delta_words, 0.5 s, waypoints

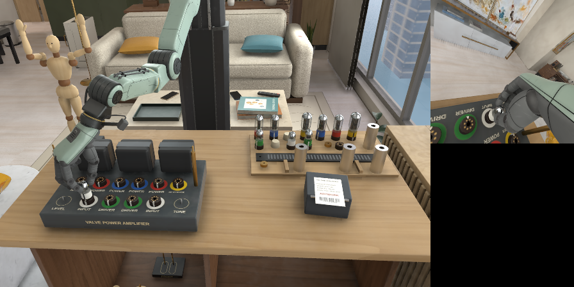R -387 573 727, -2 100 0, -76 -1 -65, 15, tips 20 39 148, 31 73 150, 8 73 149, -13 51 67. Base. Camera 703, -2 53 85, 100 4 0

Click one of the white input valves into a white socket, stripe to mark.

R down 18 near 1 close 15t505538483i496478492m499483492r500500500 B500500500
